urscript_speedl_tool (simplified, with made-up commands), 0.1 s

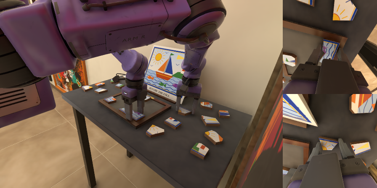R 204 358 585, 0 100 0, 94 0 -34, 57. L -20 348 530, 0 100 0, -66 0 -75, 57. Base. Camera 1179, 1 44 90, 100 -2 0

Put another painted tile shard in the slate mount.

right: speedl(in_tool([0.000, 0.001, -0.020, 0.00, 0.00, 0.00]), a=5)
right: rq_move(115)
left: speedl(in_tool([0.000, -0.003, -0.017, 0.00, 0.00, 0.00]), a=5)
left: rq_move(86)
set_base([0.000, 0.000, 0.00])
